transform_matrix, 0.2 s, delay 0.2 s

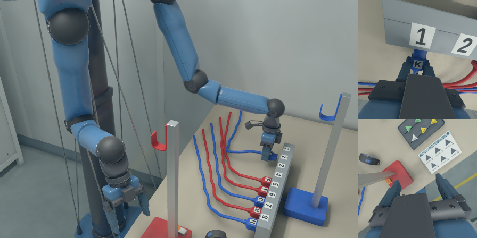R 385 -342 191, 33 -9 -94, -26 -97 0, 94. L 518 324 57, 0 -1 -100, 22 -98 1, 33. Base. Camera 931 -881 1051, -48 68 -56, 81 58 1
right matrix: 0.908 -0.259 0.328 0.385 -0.244 -0.966 -0.088 -0.342 0.340 0.000 -0.941 0.191; gripper: 0.094
left matrix: 0.977 0.215 -0.001 0.518 0.215 -0.977 -0.008 0.324 -0.003 0.008 -1.000 0.057; gripper: 0.033
base: 0.000 0.000 0.000

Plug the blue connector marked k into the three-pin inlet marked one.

left matrix: 0.978 0.208 -0.002 0.517 0.208 -0.978 -0.002 0.332 -0.002 0.002 -1.000 0.057; gripper: 0.000
